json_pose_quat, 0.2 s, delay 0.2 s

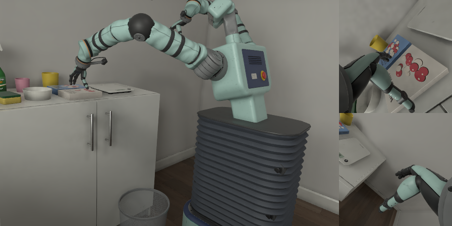R 466 36 1093, 0 0 -100, 100 0 0, 81, tips 13 -10 103, 18 89 104, 3 90 105. L 576 537 846, 0 0 -100, -100 0 0, 81, tips 12 26 93, 18 -105 93, 3 -106 95. Camera -470 1090 1039, 64 -73 -25, -73 -68 7
{"right": {"position": [0.466, 0.036, 1.093], "rotation": [0.000, -0.708, -0.707, 0.001], "gripper": 0.081, "thumb": [0.013, -0.010, 0.103], "index": [0.018, 0.089, 0.104], "middle": [0.003, 0.090, 0.105]}, "left": {"position": [0.576, 0.537, 0.846], "rotation": [0.002, -0.706, 0.708, 0.000], "gripper": 0.081, "thumb": [0.012, 0.026, 0.093], "index": [0.018, -0.105, 0.093], "middle": [0.003, -0.106, 0.095]}}

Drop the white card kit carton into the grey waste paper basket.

{"right": {"rotation": [0.001, -0.708, -0.706, 0.001]}, "left": {"position": [0.575, 0.534, 0.824], "thumb": [0.012, 0.027, 0.093], "index": [0.018, -0.105, 0.094], "middle": [0.003, -0.106, 0.094]}}
